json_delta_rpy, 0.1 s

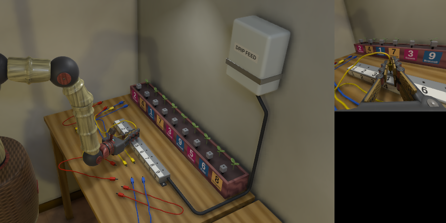R 663 149 79, 80 59 -14, 59 -81 1, 12. Base. Camera 344 -1210 1141, 28 78 -56, 95 -31 3

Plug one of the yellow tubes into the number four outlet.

{"arm": {"position": {"x": -0.3, "y": 0.8, "z": -1.9}, "grip": 0.00}}
